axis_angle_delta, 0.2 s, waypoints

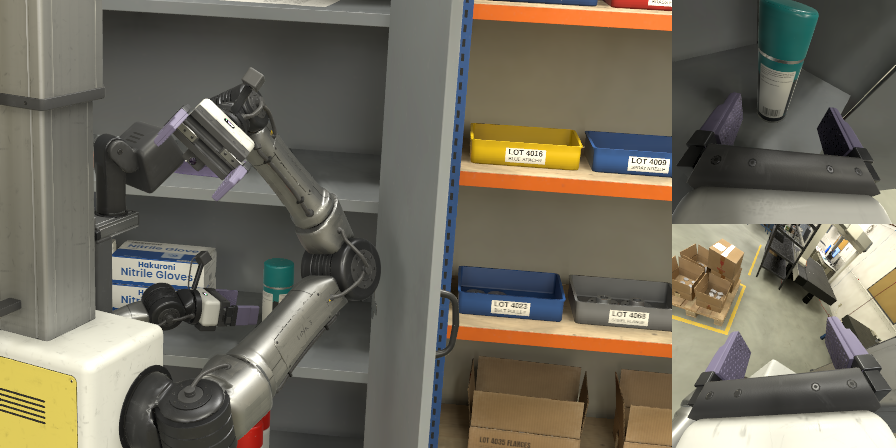R 58 -216 574, -95 -23 -19, -30 68 67, 94. L 721 95 93, 81 -56 -14, -57 -82 1, 94. Base. Camera -1166 -1003 917, 87 41 -28, 44 -90 5

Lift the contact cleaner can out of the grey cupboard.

right position: 0.8 2.6 0.7; rotation: -0.49 0.19 -0.85 4.9
left position: 0.8 0.6 -0.6; rotation: -0.14 -0.74 0.66 1.5
base: 0.0 0.0 0.0
